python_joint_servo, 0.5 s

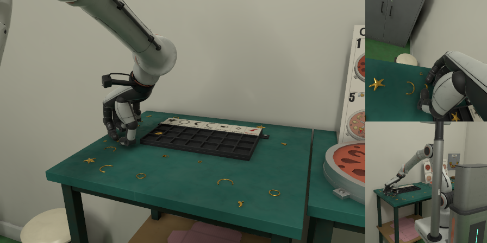R joints -12 20 101 29 60 -103, 581 254 847, -6 3 -100, 29 96 1, 8, tips 24 46 155, 25 88 156, 9 62 105, -14 57 94, -30 55 84. Torso joints 374. Base. Camera 16 -345 1198, 78 53 -34, 56 -83 -2
arm.servo_j([-0.213, 0.348, 1.764, 0.513, 1.051, -1.792])
arm.gripper.move(0.008)
arm.move_thumb(0.024, 0.046, 0.155)
arm.move_index(0.025, 0.088, 0.156)
arm.move_middle(0.009, 0.062, 0.105)
arm.move_ring(-0.014, 0.057, 0.094)
arm.move_little(-0.030, 0.055, 0.084)
torso.move(0.374)
base.move(0.000, 0.000, 0.000)

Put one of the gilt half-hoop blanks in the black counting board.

arm.servo_j([-0.212, 0.351, 1.765, 0.515, 1.048, -1.795])
arm.gripper.move(0.000)
arm.move_thumb(0.024, 0.052, 0.154)
arm.move_index(0.025, 0.081, 0.156)
arm.move_middle(0.009, 0.062, 0.106)
arm.move_ring(-0.014, 0.058, 0.093)
